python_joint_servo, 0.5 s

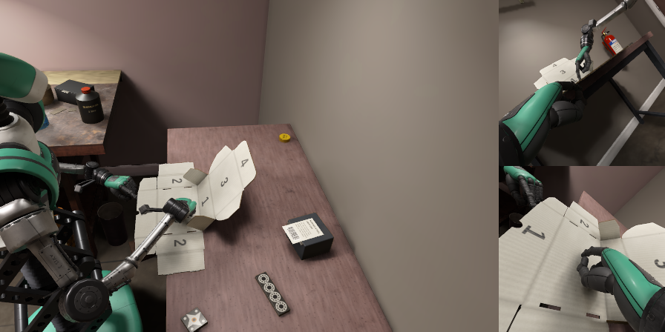R joints 20 48 -30 109 71 -59 -32, 440 -142 863, 4 10 -99, 47 87 10, 0, tips 33 78 94, 29 110 121, 5 40 64, -10 38 58, -22 37 55. L joints -29 25 -7 111 115 -39 -106, 320 86 800, 42 -58 -70, -42 56 -71, 0, tips 33 -78 94, 29 -110 121, 5 -40 64, -10 -38 59, -22 -37 55. Torso joints 299. Base. Camera 202 -972 1805, 40 67 -63, 88 -48 6
right.servo_j([0.353, 0.830, -0.520, 1.911, 1.240, -1.026, -0.557])
right.gripper.move(0.000)
right.move_thumb(0.033, 0.078, 0.094)
right.move_index(0.029, 0.110, 0.121)
right.move_middle(0.005, 0.040, 0.064)
right.move_ring(-0.010, 0.038, 0.058)
right.move_little(-0.022, 0.037, 0.055)
left.servo_j([-0.502, 0.434, -0.131, 1.929, 2.015, -0.672, -1.851])
left.gripper.move(0.000)
left.move_thumb(0.033, -0.078, 0.094)
left.move_index(0.029, -0.110, 0.121)
left.move_middle(0.005, -0.040, 0.064)
left.move_ring(-0.010, -0.038, 0.059)
left.move_little(-0.022, -0.037, 0.055)
torso.move(0.299)
base.move(0.000, 0.000, 0.000)

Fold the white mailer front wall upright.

right.servo_j([0.372, 0.822, -0.551, 1.889, 1.196, -1.060, -0.542])
right.move_thumb(0.032, 0.078, 0.094)
right.move_index(0.026, 0.086, 0.126)
right.move_middle(0.005, 0.040, 0.065)
right.move_little(-0.022, 0.038, 0.055)
left.servo_j([-0.267, 0.879, -0.339, 2.180, 1.548, -0.406, -0.994])
left.move_middle(0.006, -0.040, 0.064)
